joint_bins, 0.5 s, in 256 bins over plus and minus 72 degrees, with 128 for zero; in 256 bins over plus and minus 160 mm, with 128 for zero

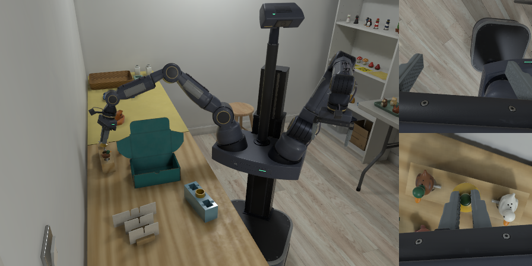R joints 65 33 19 60 -16 55 -24, 418 -703 126, 31 -14 -94, -42 -91 0, 14. L joints 3 -12 1 99 -20 92 -3, 304 325 320, 0 0 -100, 0 -100 0, 110. Torso joints 470. Base. Camera 1485 307 917, -80 -36 -47, -41 91 1

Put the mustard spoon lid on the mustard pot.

114 117 126 126 125 142 140 16 128 128 128 128 128 128 128 255 128 128 128 128
